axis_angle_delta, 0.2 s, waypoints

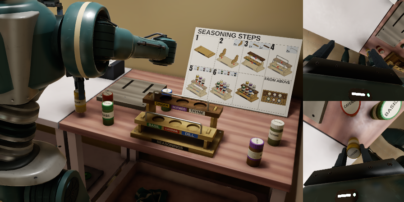R 343 -59 912, 1 1 -100, -83 -55 -1, 39. L 484 111 1119, 0 0 -100, 0 -100 0, 110. Base. Camera -719 -487 1446, 88 14 -45, 16 -99 2

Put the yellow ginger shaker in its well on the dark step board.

right position: -0.2 -5.7 7.0; rotation: -0.01 0.93 0.36 0.6; gripper: 3.4
left position: 0.0 0.0 0.0
base: -0.1 0.0 0.0
